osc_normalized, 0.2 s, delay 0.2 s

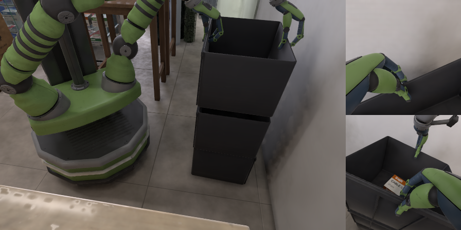R 377 455 746, -11 13 -99, 74 67 0, 6, tips 15 34 148, 22 55 142, 6 56 142. L 595 653 745, 12 -12 -99, -74 -67 -1, 7, tips 14 -33 148, 22 -55 144, 5 -55 143. Camera 996 -158 1116, -59 43 -68, 58 81 0

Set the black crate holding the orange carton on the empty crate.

[0.004, 0.001, -0.003, 0.000, 0.000, 0.000, 1.00, 0.000, 0.000, 0.000, 0.000, 0.000, 0.000, 0.000, 0.000, 0.000, 0.000, 0.000, 0.000, 0.000, 0.000, 0.000, 1.00, 0.000, 0.000, 0.000, 0.000, 0.000, 0.000, 0.000, 0.000, 0.000]
